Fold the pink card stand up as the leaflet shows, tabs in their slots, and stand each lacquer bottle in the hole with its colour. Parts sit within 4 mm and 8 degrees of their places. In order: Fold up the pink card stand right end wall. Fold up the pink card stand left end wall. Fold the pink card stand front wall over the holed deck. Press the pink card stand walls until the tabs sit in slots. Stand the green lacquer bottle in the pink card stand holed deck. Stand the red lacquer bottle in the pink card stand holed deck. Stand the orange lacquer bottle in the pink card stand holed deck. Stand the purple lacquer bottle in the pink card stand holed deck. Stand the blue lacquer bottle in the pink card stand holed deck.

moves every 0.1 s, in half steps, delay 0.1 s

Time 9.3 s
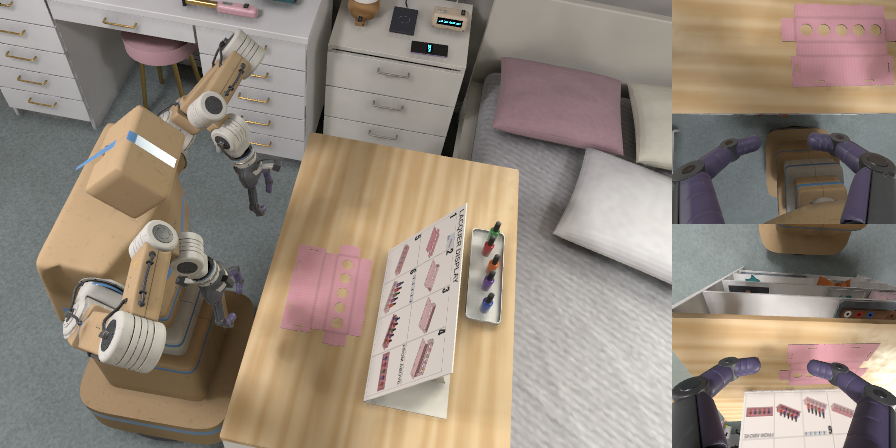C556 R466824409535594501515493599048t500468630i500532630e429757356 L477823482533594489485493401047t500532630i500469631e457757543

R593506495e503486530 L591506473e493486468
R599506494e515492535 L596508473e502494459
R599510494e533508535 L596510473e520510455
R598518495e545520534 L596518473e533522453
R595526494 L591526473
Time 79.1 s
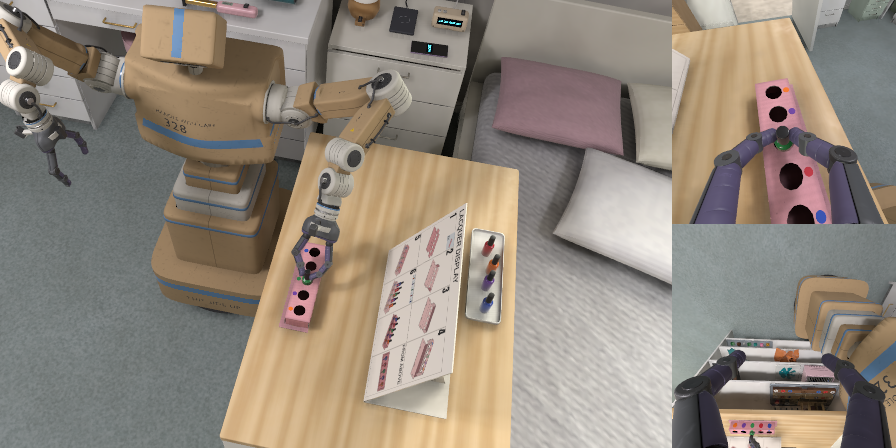C556 R354815499526597497516498599089t500447646i500552647e316754555 L503839440475571434407500536010t500513646i500486646e549772532

L501472506t500504500i500496500
L501450511t500511500i500490500
L507436514t500513500i500489500
L532448507t500509500
L563468501500498500500
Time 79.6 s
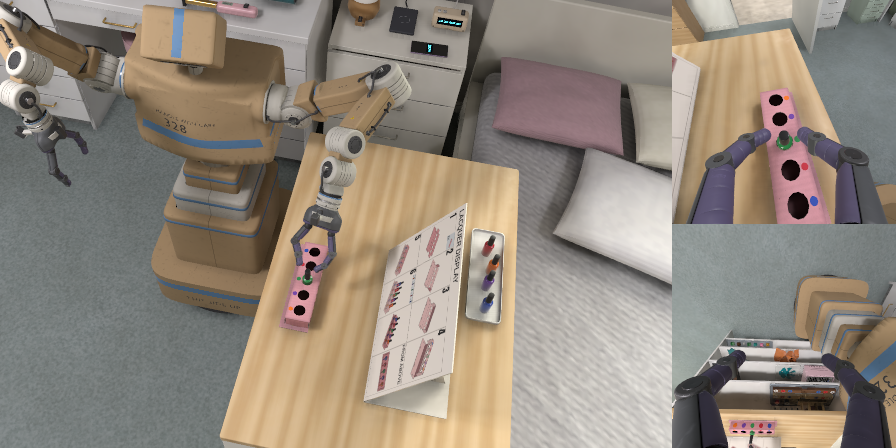C556 R354815499526597497516498599089t500447646i500552647e316754555 L505828442475571434407500536033t500525646i500476647e549769537

L583484511500494500500
L592486529500492500500
L581488556500488500500
L568492576499484498500
L561496588501480497500
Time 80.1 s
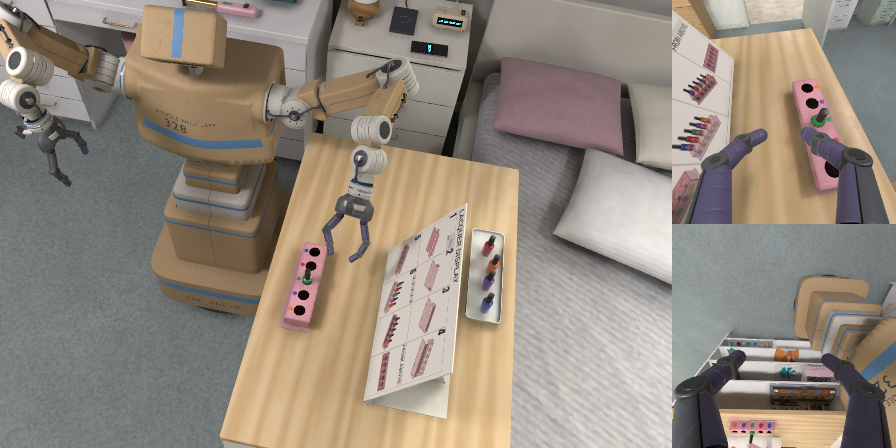C556 R354815499526597497516498599089t500447646i500552647e316754555 L525825449478570432404499530037t500527646i500473647e555775549

L562498590502478499500e499506594
L565498584502476499500
L570498579502474499500
L577498576502470499500
L580498568502470499500
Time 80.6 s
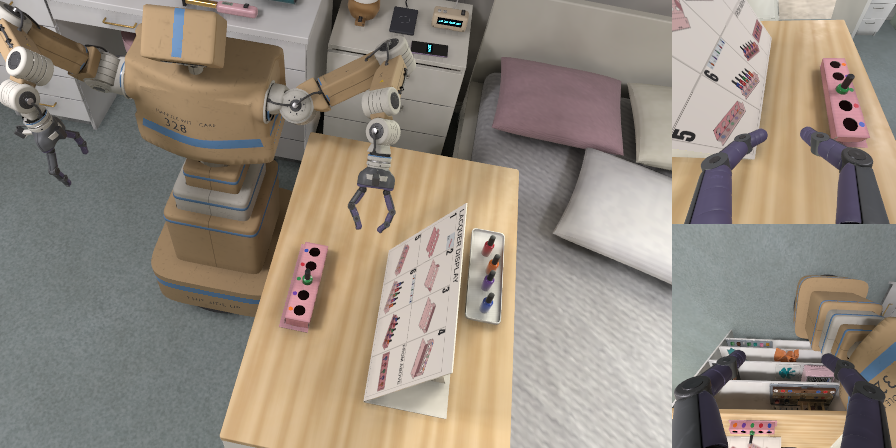C556 R354815499526597497516498599089t500447646i500552647e316754555 L543825470493570429400500509037t500527646i500473647e555779573

L584498559502470499500
L592498551502470499500e491514536
L596498538502472499500e503522516
L598500523502476499500e507516501
L600500509501478497500
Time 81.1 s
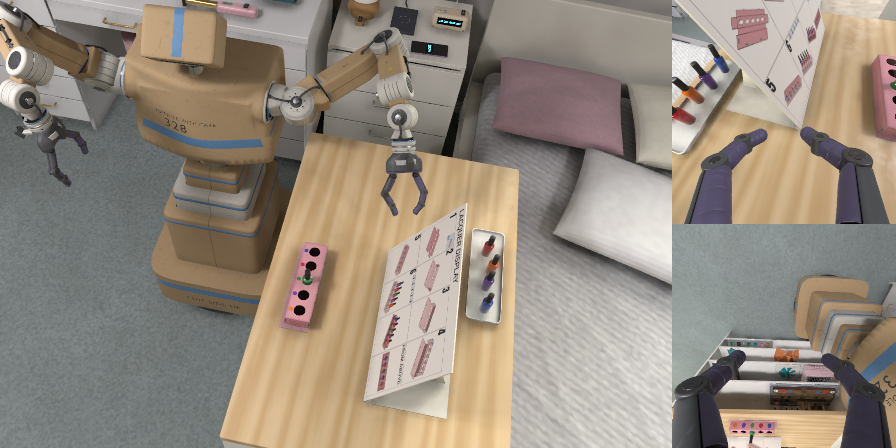C556 R354815499526597497516498599089t500447646i500552647e316754555 L567825482511571430401499484038t500527646i500473647e552782586

L603500501501480497500
L603500492499482498500
L600502487499486498500
L602502481499486498500
L600502478499488498500
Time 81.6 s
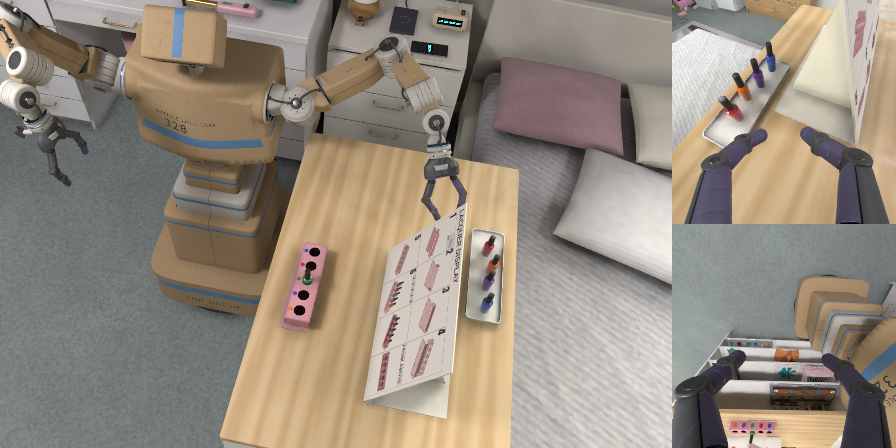C556 R354815499526597497516498599089t500447646i500552647e316754555 L594826481521571433405499470038t500527646i500473647e555783580

L599502474499488498500e510480429
L595502471499490498500e503474420
L575500477501492497500e501480428
L549500483499494498500e501492448
L529496490e500496469
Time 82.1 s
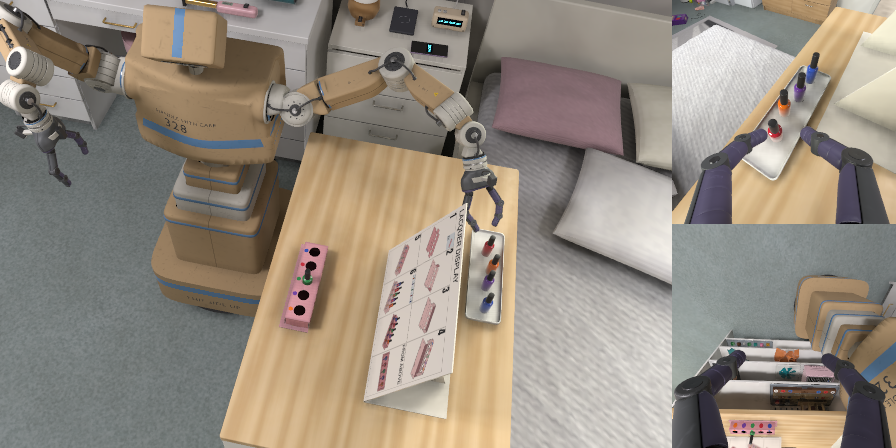C556 R354815499526597497516498599089t500447646i500552647e316754555 L617828475526572435408499462038t500527646i500473647e557778562

L513496496e498500483
L504496500
hold
L498494501499500498500
L498496501
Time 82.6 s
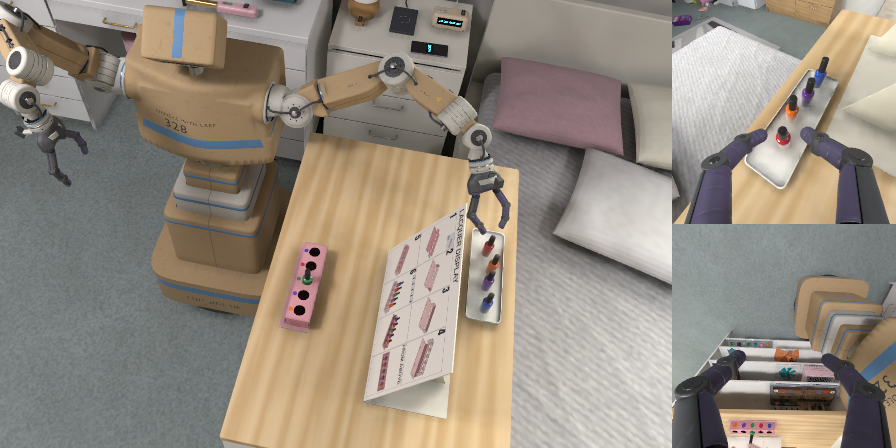C556 R354815499526597497516498599089t500447646i500552647e316755555 L620828474527571435408500461038t500527646i500473647e557778558

hold
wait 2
L501508497t500495500i500505500
L504522494e503504488
L505534491t500495500i500505500e504506485
L504538494t500495500i500505500e505508487
